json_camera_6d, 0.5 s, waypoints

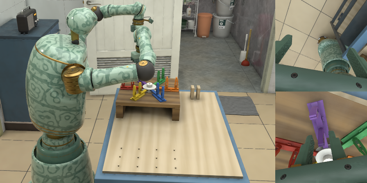R 24 -100 1779, 0 90 44, 90 -19 39, 30. L 3 -298 2055, -1 90 45, 22 44 -87, 110. Base. Camera 864, 1 -90 -44
{"right": {"position": [0.024, -0.100, 1.779], "rotation": [-0.435, -0.401, 0.806, 0.900, -0.191, 0.391], "gripper": 0.030}, "left": {"position": [0.003, -0.298, 2.055], "rotation": [0.977, -0.084, 0.198, 0.215, 0.437, -0.873], "gripper": 0.110}, "base": [0.000, 0.000, 0.000]}

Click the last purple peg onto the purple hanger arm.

{"right": {"position": [0.015, -0.135, 1.766], "rotation": [-0.435, -0.401, 0.807, 0.900, -0.192, 0.390], "gripper": 0.030}, "left": {"position": [0.002, -0.298, 2.055], "rotation": [0.977, -0.084, 0.198, 0.215, 0.437, -0.873], "gripper": 0.110}, "base": [0.000, 0.000, 0.000]}
